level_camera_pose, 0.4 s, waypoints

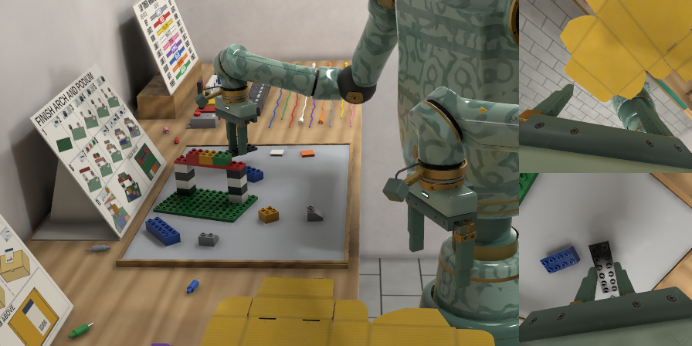R -91 680 1856, -1 100 0, -59 -1 81, 31. L 225 568 1040, 0 100 0, -35 0 94, 110. Base. Camera 736, -2 37 93, 100 6 0
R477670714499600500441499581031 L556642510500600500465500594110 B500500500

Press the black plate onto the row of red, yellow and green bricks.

R472657694498600500481500598021 L556642510500600500464500593110
